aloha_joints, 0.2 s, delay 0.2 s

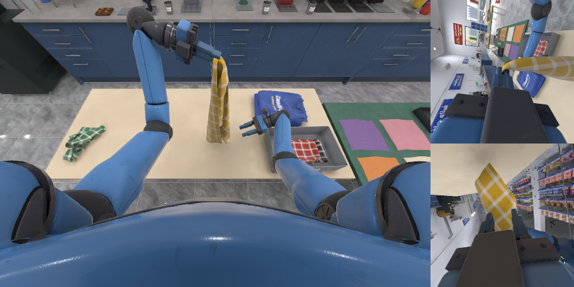R joints 16 31 50 66 -115 72, 539 -156 178, -21 93 -30, -97 -22 0, 40. L joints -1 50 98 88 -110 -121, 544 -3 594, -16 -94 -31, 0 31 -95, 3. Torso joints 756. Base. Head 0 62. Camera 95 0 863, 47 0 -88, 0 -100 0
[-0.018, 0.865, 1.718, 1.528, -1.913, -2.109, 0.03, 0.284, 0.542, 0.880, 1.160, -2.000, 1.250, 0.43, 0.756, 0.000, 0.000, 0.000, 0.002, 1.083]

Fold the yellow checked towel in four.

[-0.019, 0.865, 1.719, 1.528, -1.913, -2.108, 0.04, 0.284, 0.542, 0.880, 1.160, -2.000, 1.250, 0.43, 0.756, 0.000, 0.000, 0.000, 0.002, 1.083]
